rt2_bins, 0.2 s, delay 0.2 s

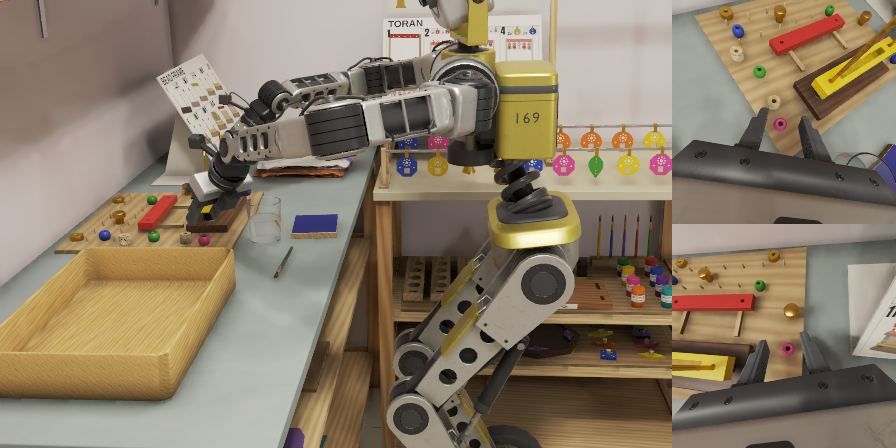R 601 -206 72, 65 18 -74, 27 -96 0, 44. L 546 148 71, 50 -46 -74, -68 -74 0, 43. Base. Camera 89 1804 591, 12 -94 -31, -99 -11 -4

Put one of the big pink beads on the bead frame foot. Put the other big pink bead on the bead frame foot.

0 128 128 128 128 128 128 154 128 128 128 128 127 128 154 128 128 128
